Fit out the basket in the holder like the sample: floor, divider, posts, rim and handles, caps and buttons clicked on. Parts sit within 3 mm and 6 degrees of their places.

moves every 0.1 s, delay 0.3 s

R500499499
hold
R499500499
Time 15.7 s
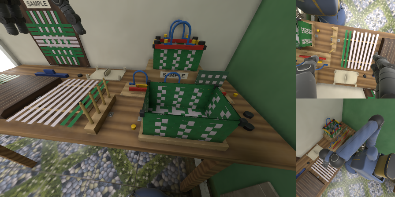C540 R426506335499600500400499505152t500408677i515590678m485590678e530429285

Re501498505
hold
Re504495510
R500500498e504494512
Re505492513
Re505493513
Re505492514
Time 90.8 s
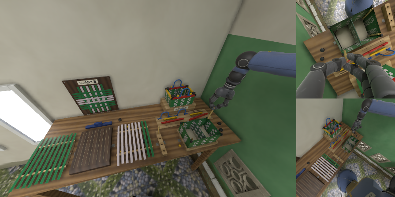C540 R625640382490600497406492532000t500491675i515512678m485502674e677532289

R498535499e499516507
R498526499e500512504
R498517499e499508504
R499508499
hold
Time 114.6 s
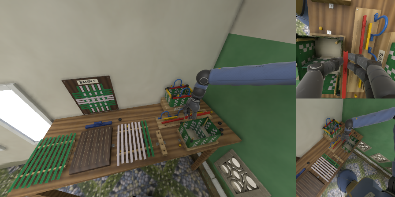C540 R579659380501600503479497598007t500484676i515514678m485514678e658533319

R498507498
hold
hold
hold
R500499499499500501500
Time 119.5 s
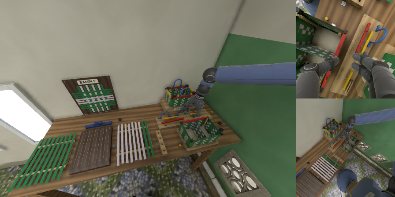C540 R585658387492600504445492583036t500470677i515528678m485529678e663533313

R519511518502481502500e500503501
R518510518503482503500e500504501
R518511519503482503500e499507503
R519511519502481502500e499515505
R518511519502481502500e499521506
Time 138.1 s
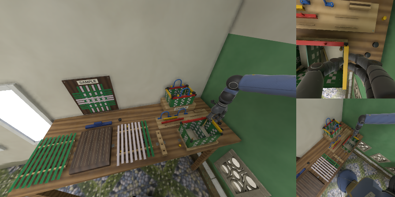C540 R629666375505600502598495518007t500485676i515514678m485515678e677536290

R499504499e500508502
R499505499e501512501
R499498499e500499500
hold
R499498500
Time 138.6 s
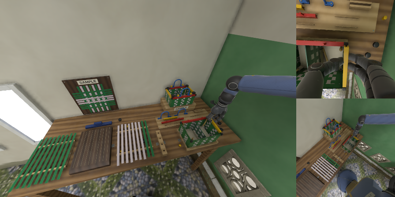C540 R629667375505600503598495518007t500485676i515514677m485515678e678538290

hold
hold
hold
hold
R499501499
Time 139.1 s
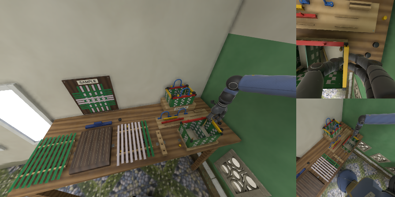C540 R629667375505600502598495518007t500485676i515514678m485515678e677537290

R499503499499499500500
R499503498e500507502
R499498499500500500500e501502499
hold
R499499500499500500500
hold
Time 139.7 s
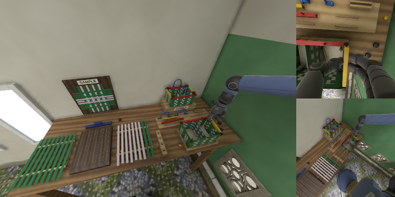C540 R629667375504600502598495519007t500485676i515514677m485515678e678537290

hold
Rt500517493i500485494m500484493
hold
R499498499
R499496499
R499494499
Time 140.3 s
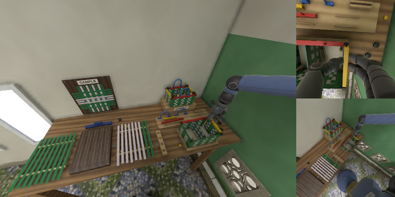C540 R629667375504600502598496519007t500485676i515514677m485515678e677537290

R499494499
R499494498
R499494498
R499495498498499500500
R498497498496499500500
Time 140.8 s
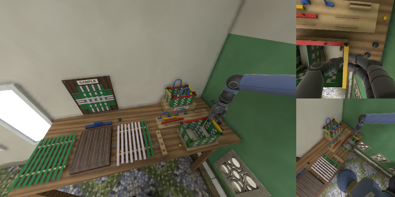C540 R629665375504600502598496519007t500485676i515514678m485515678e677536290

R498499498495499500500
R498500498494499499500
R499500498496500499500
R499501498
R500502498
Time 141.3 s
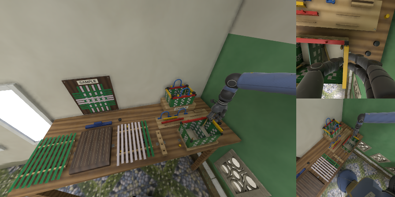C540 R629665374504600496598497521007t500485676i515514678m485515678e676535292

R499501499
R498500500
R498500501
R498501501
R499502500
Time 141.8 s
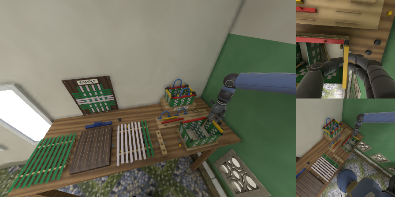C540 R629666374504600493598497520007t500485676i515514678m485515678e675535295

R499503499
R499503499
R499503499
R499503499
R499503499
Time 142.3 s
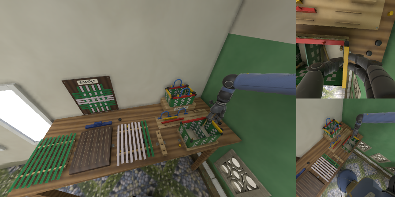C540 R629668374505600494598497520007t500485676i515514678m485515678e674536296

R499503498
hold
hold
hold
Rt500510496i500491496m500491496
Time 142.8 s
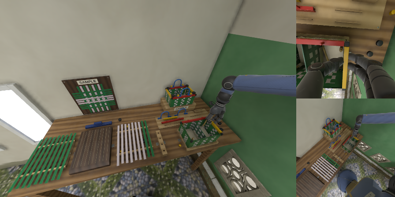C540 R629670374505600493598497520007t500485676i515514678m485515678e674537296

Rt500502499i500498499m500498499
Rt500499500i500501500m500501500
Rt500497500i500502500m500502500
Rt500497500i500503500m500503500
Rt500494500i500506500m500506500
Rt500490500i500510500m500509500
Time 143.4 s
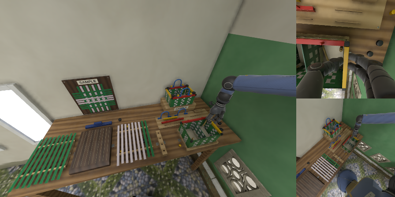C540 R629670374505600494598497520010t500484676i515516678m485516678e674537296

Ri500508500
hold
hold
Rm500501500
hold
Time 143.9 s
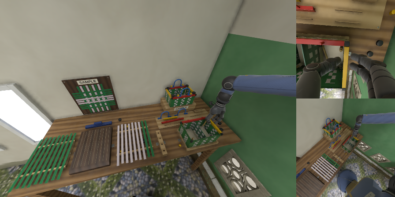C540 R629670374505600494598497520028t500474676i515524678m485524678e674537296

R499495499
R499486499500501500500
R498480499500504500500e501492496
R496479497501511500500
R493482496501516500500
R491487493501519500500
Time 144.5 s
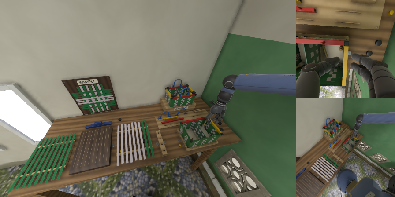C540 R629667374504600494598497519032t500472676i515526678m485526678e675537295

R489491492501519499500
R488495491501519499500
R487497491501519500500
R487499491501519500500e502502497
R488500491501519500500
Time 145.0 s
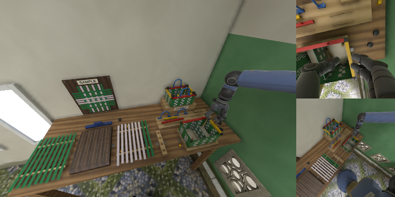C540 R625660371503600495599496490032t500472676i515526678m485526678e676535292

R488501492501519500500
R488502492501519500500
R489504492501519500500
R490505492501519500500
R490506492501519500500
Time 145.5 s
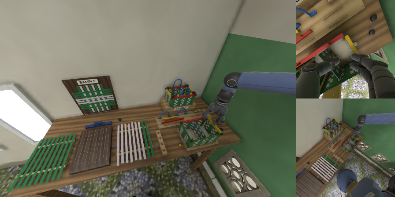C540 R619661367501600496588497453032t500472676i515526678m485526678e677536291

R491507493501519500500e502505498
R492509494501519500500e501505500
R492510495501518500500e502507499
R493511495501518500500e502509499
R495513495501519500500e501510500
